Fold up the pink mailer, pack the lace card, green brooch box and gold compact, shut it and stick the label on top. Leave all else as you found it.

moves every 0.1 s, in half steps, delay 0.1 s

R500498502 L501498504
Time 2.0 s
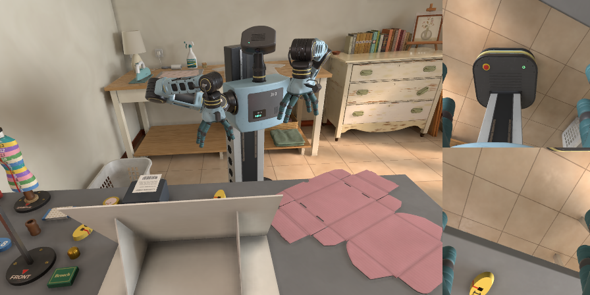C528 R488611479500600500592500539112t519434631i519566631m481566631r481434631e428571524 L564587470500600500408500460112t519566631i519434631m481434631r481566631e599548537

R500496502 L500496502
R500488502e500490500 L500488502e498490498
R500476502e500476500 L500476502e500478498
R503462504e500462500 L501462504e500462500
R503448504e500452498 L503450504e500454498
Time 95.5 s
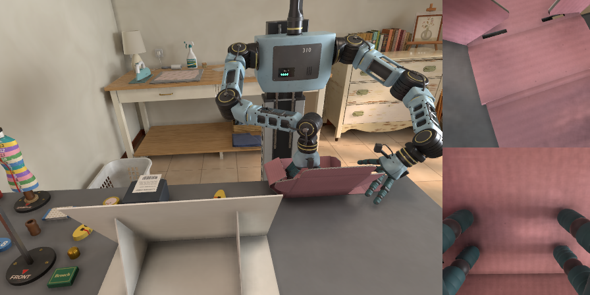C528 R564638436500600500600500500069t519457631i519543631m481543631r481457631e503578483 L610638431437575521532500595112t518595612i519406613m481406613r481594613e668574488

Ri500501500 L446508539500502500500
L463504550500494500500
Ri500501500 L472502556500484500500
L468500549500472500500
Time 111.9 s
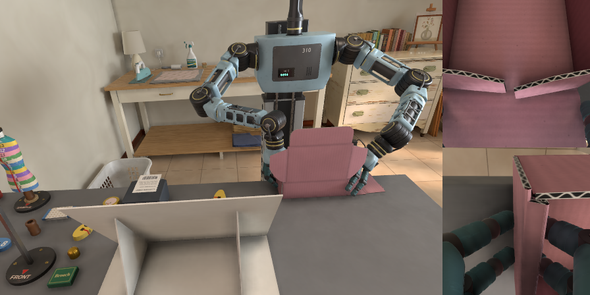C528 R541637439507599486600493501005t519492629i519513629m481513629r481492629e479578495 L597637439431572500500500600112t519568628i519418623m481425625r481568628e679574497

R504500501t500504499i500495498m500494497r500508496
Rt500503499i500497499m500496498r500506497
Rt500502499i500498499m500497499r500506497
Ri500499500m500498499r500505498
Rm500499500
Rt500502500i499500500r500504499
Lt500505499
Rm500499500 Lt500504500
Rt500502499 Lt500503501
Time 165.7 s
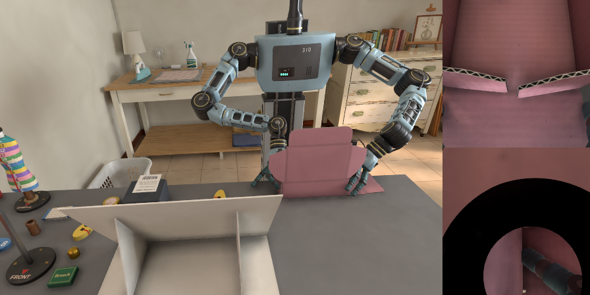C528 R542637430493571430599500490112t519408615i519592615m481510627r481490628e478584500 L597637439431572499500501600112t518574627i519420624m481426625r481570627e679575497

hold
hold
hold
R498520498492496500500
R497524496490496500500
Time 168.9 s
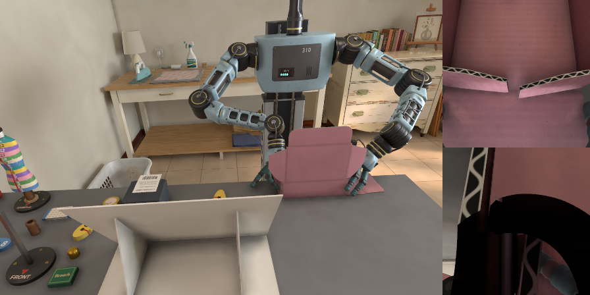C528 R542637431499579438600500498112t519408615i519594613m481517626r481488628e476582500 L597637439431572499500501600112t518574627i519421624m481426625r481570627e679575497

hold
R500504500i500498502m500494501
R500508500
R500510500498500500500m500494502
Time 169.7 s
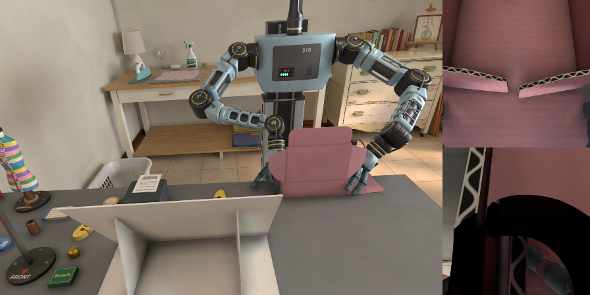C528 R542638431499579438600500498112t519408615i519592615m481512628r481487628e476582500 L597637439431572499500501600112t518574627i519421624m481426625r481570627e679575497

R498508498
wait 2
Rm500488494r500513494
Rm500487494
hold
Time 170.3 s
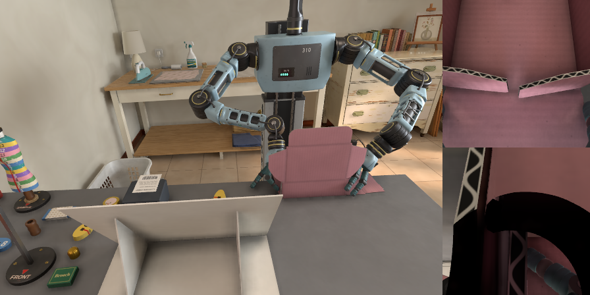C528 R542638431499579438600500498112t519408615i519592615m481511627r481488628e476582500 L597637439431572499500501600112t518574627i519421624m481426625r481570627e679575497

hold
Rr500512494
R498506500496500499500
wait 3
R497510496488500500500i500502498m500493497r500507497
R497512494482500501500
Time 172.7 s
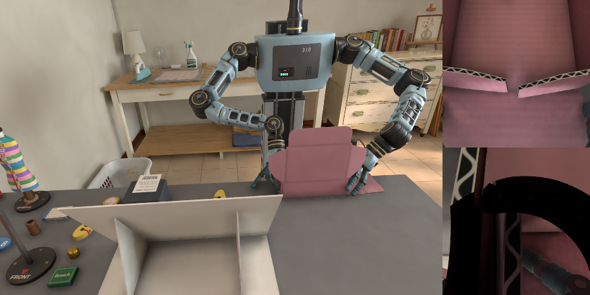C528 R542637430499575434600500499112t519408615i519594613m481509626r481487628e476583501 L597637439431572499500501600112t518574627i519421624m481426625r481570627e679575497

hold
R495534495482502501500
hold
R495538495480502500500
R495540495478502500500
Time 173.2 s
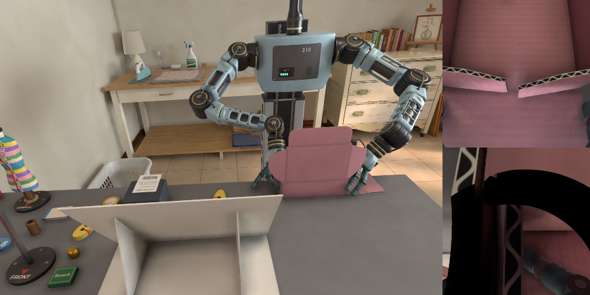C528 R542637430499574433600500499112t519408615i519594613m481509626r481487628e476583501 L597637439431572499500501600112t518573627i519420624m481426625r481569627e679575497

hold
hold
hold
hold
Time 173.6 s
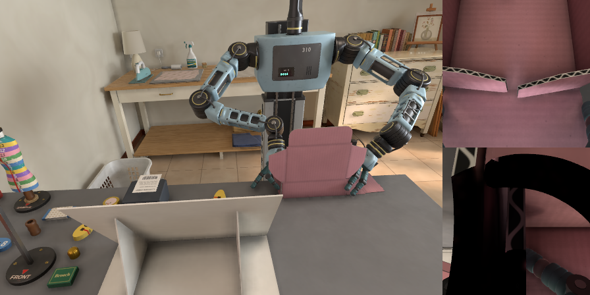C528 R542636429499572430600501499112t519408615i519594613m481509626r481487628e476583502 L597637440431572499500501600112t518573627i519420624m481426625r481569628e679575497

R494534499493504497500i500501499
R494524501500504498500m500496498
R494514503504504497500
R496504503504502499500
R496498501502502500500i500501499r500505498
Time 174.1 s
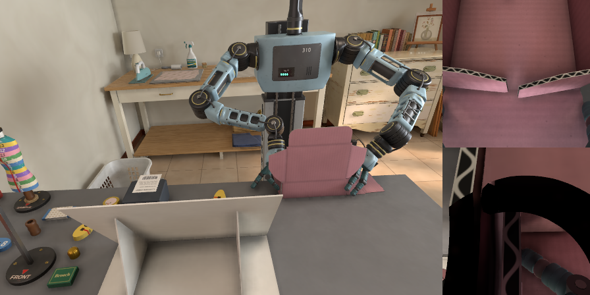C528 R542637430499576435600500498112t519408615i519595612m481509626r481488628e476583501 L597637439431572499500501600112t518574627i519421624m481426625r481570627e679575497

R498494502504500499500
hold
L500510500
hold
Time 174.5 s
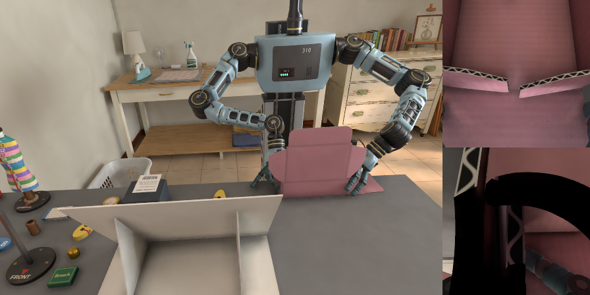C528 R542637430499578437600499498112t519408615i519596612m481510626r481488628e476582501 L597637439431572499500501600112t518574627i519421624m481427626r481570627e679575497

hold
hold
Lt500505497i500505503
Lt500508495i500512506
Lt500510494
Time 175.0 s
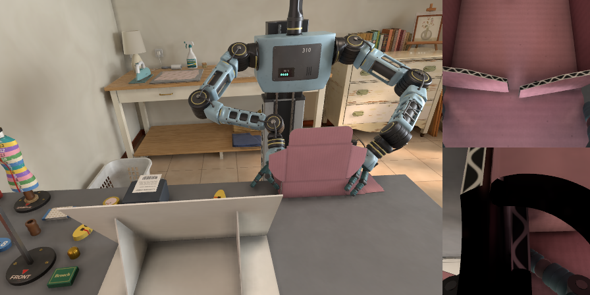C528 R542637430499578437600499498112t519408615i519596612m481510627r481488628e476582501 L597637439431572499500501600112t518575627i519421624m481427626r481570627e679575497

Lt500508495i500511506
Lt500501500r500490504
Lt500495503
Lr500489504
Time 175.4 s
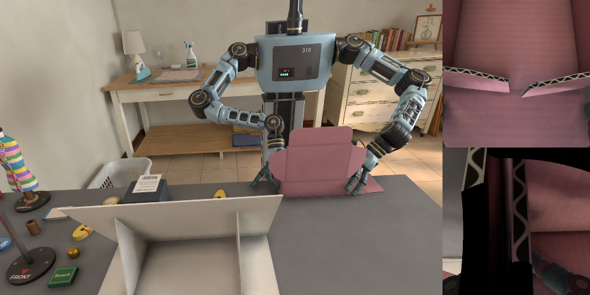C528 R542637430499578437600499498112t519408615i519596612m481510626r481488628e476582501 L597637439431572499499501600112t518585621i519422625m481427626r481571627e679575497

hold
hold
hold
Lt502482509i500498499
Lt503481510
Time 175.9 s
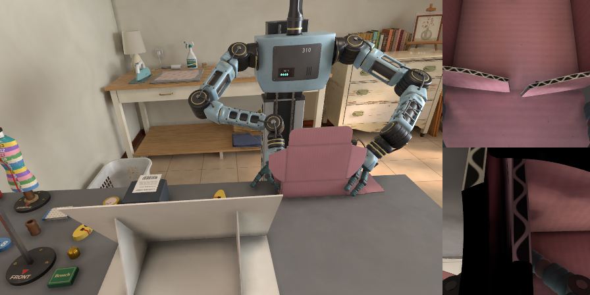C528 R542637430499578437600499498112t519408615i519596612m481510626r481488628e476582501 L597637439431572499499501600112t518580624i519422625m481427626r481571627e679575497

Lt503480509i500498498
Lt503480508i500501500m500506503r500491503
Lt501479507i500504502m500508503r500493502
R500498502 Lt499480506i500507504m500509504r500495502
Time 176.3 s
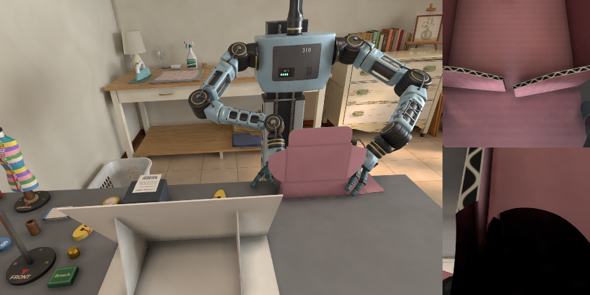C528 R542637430499578437600499498112t519408615i519596612m481510627r481488628e476582501 L597638440430572500501501600112t521568631i519417622m481424624r481567628e679575497

hold
hold
Rr500503499 Lt498505497
Lt497508496
Rm500497499 Lt496509495
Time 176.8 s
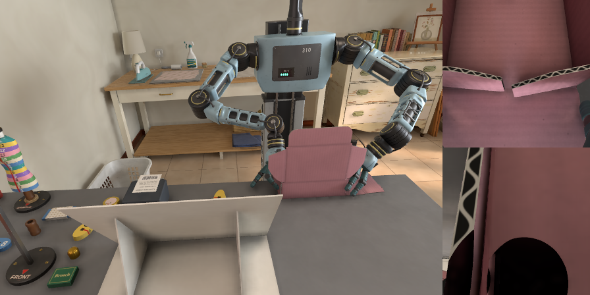C528 R542637430499578437600499498112t519408615i519596612m481510627r481488628e476582501 L596638439430572500501501600112t519570629i519418622m481424624r481568628e679575497

Lt496506497i500505503m500508504r500493503
Lt498500500i500504502r500491503
Lt501493504i500503502
hold
Rm500501500r500501500
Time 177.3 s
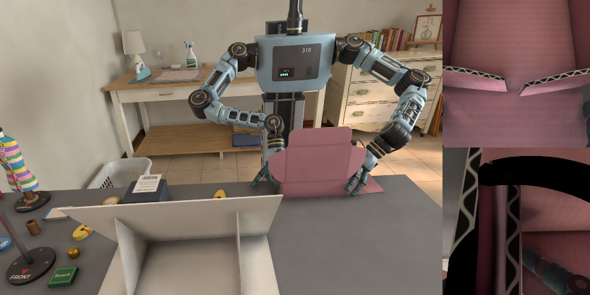C528 R542637430499578437600499498112t519408615i519596612m481510627r481487628e476582501 L596638439431572499500502600112t515575627i519420623m481425625r481570627e679575497

Rr500501500 Lt504492504
Rr500501500 Lt506489505
Rm500501499r500501499 Lt506489505i500505503
Rm500501500 Lt504491503
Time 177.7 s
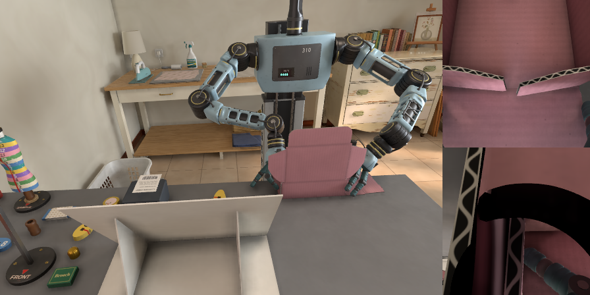C528 R542636430499578437600499498112t519408615i519596612m481512627r481486629e476582501 L597638439431572499501502600112t519571629i519419623m481425625r481569628e679575497

Rr500501499 Lt502494502m500509504r500491503
Lt501494502
hold
hold
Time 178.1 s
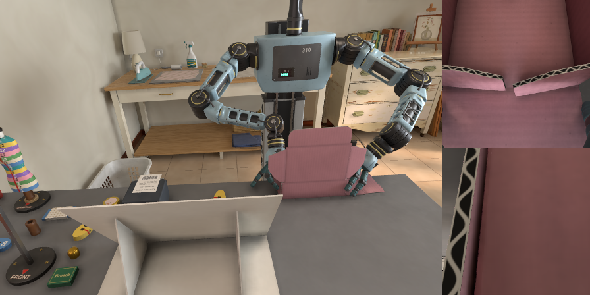C528 R542636431499578437600499498112t519408615i519596612m481514628r481486629e476582501 L597638439431572499501502600112t521569630i519419623m481425625r481569628e679575497

hold
hold
hold
R498502500
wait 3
Rm500501499 Lt495498501i500502503
Lt493497501i500505504
Lt492495501i500505504
Rm500501499 Lt494494502i500508505
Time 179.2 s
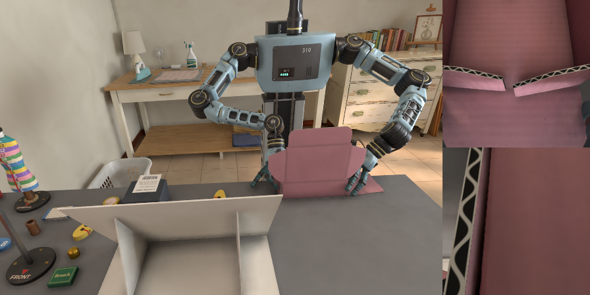C528 R542637431499578437600499498112t519408615i519596612m481516627r481486628e476582501 L596638439430572499501502600112t518569630i519417623m481425625r481569628e679575497

Lt499493503i500507504
Rm500501500 Lt504493503i500504502
hold
Rm500500499
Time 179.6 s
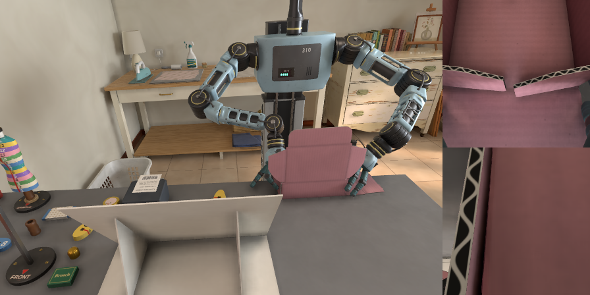C528 R542637431499578437600499498112t519408615i519596612m481518627r481486628e476582501 L596638439431572499500502600112t514568630i519418623m481425625r481569628e679575497

Lt506500500i500503501
Rm500499499 Lt508500500i500504502
Rm500498499 Lt509499500i500506503
R500500500 Lt507497501i500507504
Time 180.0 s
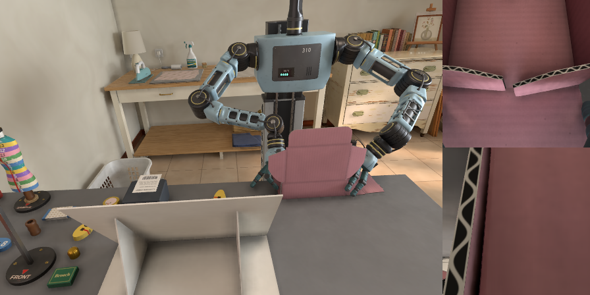C528 R542637430499578437600499498112t519408615i519596612m481519626r481486628e476582501 L596638439431572499501502600112t520570630i519418622m481425625r481569628e679575497

Rm500498500 Lt501494502i500508505
Lt495492504i500507505
Rm500499500 Lt490494503i500502502
Lt490494502i500499500
Rm500498500 Lt490494501i500498498
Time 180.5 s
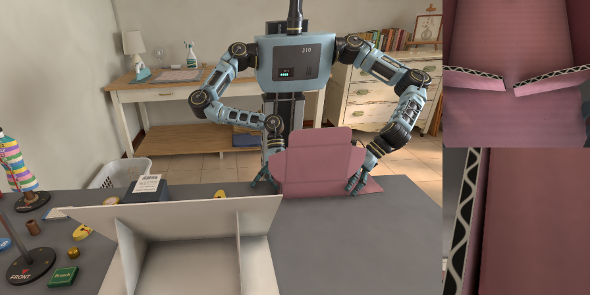C528 R542637430499578437600499498112t519408615i519596612m481519627r481486628e476582501 L596638439431572499500502600112t518569630i519418623m481425625r481568628e679575497

Lt493495501i500496496
Lt499497501i500495496
Rm500497499 Lt506499501i500498498
hold
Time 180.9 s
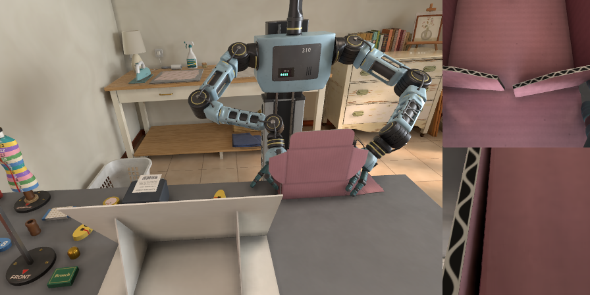C528 R542637430499578437600499498112t519408615i519596612m481518627r481486628e476582501 L596638439431572499500501600112t512568630i519413619m481424625r481568628e679575497

Rm500498499
hold
hold
Lt500503498i500506505
Lt499505498
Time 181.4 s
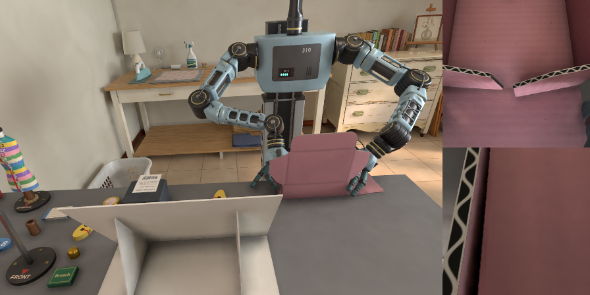C528 R542637430499578437600499498112t519408615i519596612m481518627r481486628e476582501 L596638439431572499501502600112t517569630i519413619m481424625r481568628e679575497

Lt499505497
Lt499503499i500504503
Lt499498501
Lt500494503i500503502r500490503
hold
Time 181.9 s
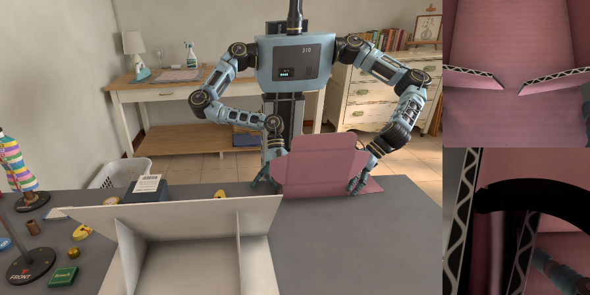C528 R542637430499578437600499498112t519408615i519596612m481518627r481486628e476582501 L596638439431572499500502600112t515574627i519414620m481425625r481569627e679575497

hold
Lt502496502
Lt502494503
Lt503492504
Lt502491504
Lt502491504i500504503
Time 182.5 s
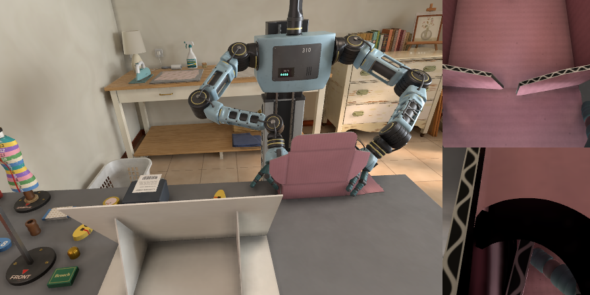C528 R542637430499578437600499498112t519408615i519596612m481518627r481486628e476582501 L597638439431572499501502600112t517571629i519414620m481425625r481568627e679575497

Lt500492503r500491503
hold
hold
hold
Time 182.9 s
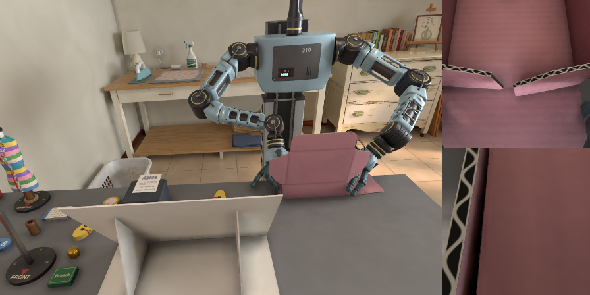C528 R542637430499578437600499498112t519408615i519596612m481518627r481486628e476582501 L597638439430572499501502600112t517568630i519414620m481425625r481568628e679575497

Lt500506497
Lt500509496
Lt500511494
Lt501508496
Lt501500500
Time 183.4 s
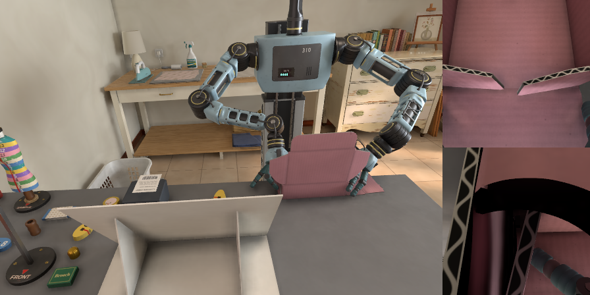C528 R542637430499578437600499498112t519408615i519596612m481518627r481486628e476582501 L596638439431572499500502600112t517578625i519414620m481425625r481569627e679575497

Lt500495503
hold
hold
hold
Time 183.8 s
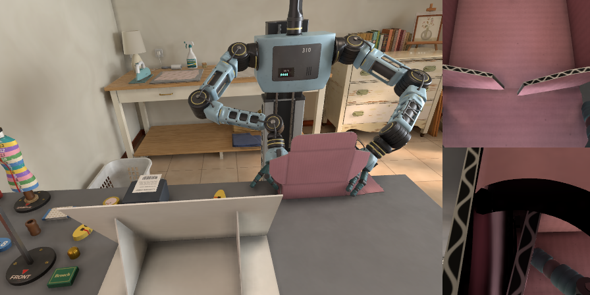C528 R542637430499578437600499498112t519408615i519596612m481518627r481486628e476582501 L596638439431572499500502600112t518575627i519414620m481425625r481569627e679575497

Lt500494502i500508505
Li500509506
hold
Lt500497502i500507505
hold
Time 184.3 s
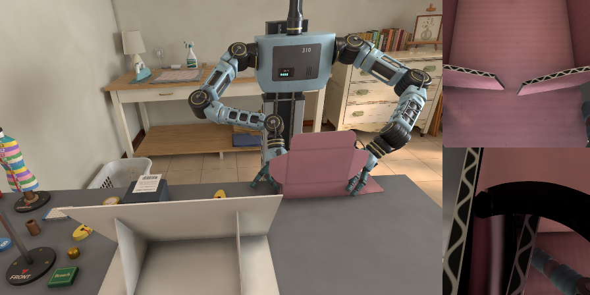C528 R542637430499578437600499498112t519408615i519596612m481518627r481486628e476582501 L596638439431572499500502600112t517573627i519416621m481425625r481569627e679575497

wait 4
R498500502i500498502
R499502504500502502500
hold
Ri500498502
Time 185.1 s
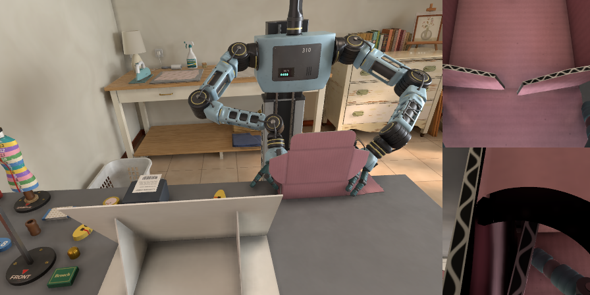C528 R542637431499578437600500498112t519408615i519594613m481518627r481486628e476582501 L596638439430572499500502600112t517574628i519416621m481425625r481569627e679575497

Ri500498502
hold
hold
Rm500495502r500513494
Ri500500499
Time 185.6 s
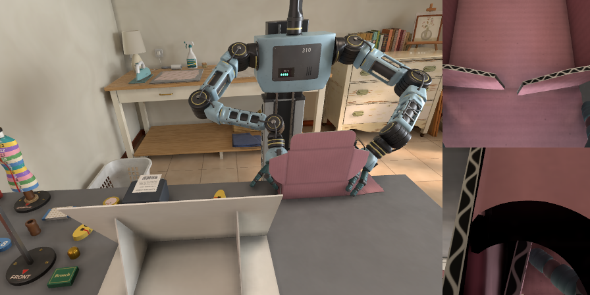C528 R541637431498578437600500497112t519408615i519592615m481518627r481487628e476582501 L596638439430572499500502600112t517574628i519416621m481425625r481569627e679575497

Rm500493501r500513494
Ri500499500m500486494r500513493
Rr500513493
Rm500490495
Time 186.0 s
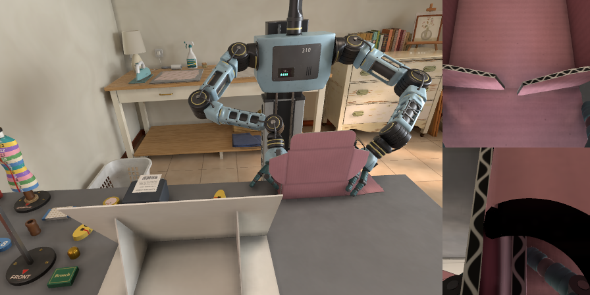C528 R541637431498578437600500497112t519408615i519591615m481512627r481491627e476582501 L596638439430572499500502600112t517574628i519416621m481425625r481569627e679575497

Ri500501499m500493496r500513493
hold
Ri500501499
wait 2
R504502501498498498500i500499501r500508496
R504508501496498499500e500498498
R504510499492498500500
R504514499490500500500
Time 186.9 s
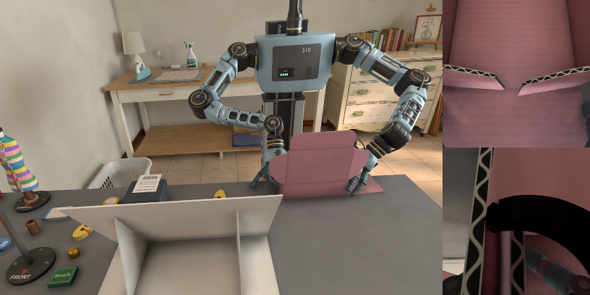C528 R541637431498577436600500497112t519408615i519590616m481512626r481490627e476582501 L596638439430572499500502600112t517574628i519416621m481425625r481569627e679575497

R502516498490500500500m500494497
R502518498490500500500r500506498
hold
hold
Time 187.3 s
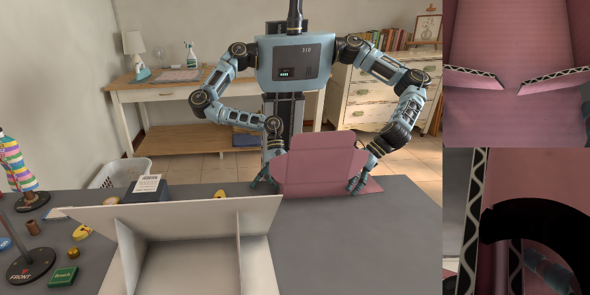C528 R541638431498575434600499497112t519408615i519590617m481511626r481490626e476582501 L597638439430572499500502600112t517573628i519415621m481425625r481568627e679575497

hold
hold
hold
hold
